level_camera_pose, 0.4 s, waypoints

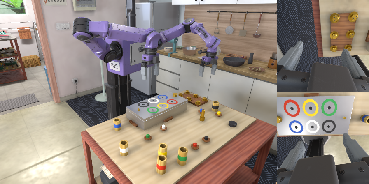R 65 358 1001, 0 100 0, -68 0 -74, 94. L 470 433 1235, -3 100 2, -91 -2 -40, 94. Base. Camera 634, 0 42 91, 100 1 0
R516589500500600500432500426094 L618608559497600502409498460094 B500500500

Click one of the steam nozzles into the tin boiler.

L620609561500600500408500461094
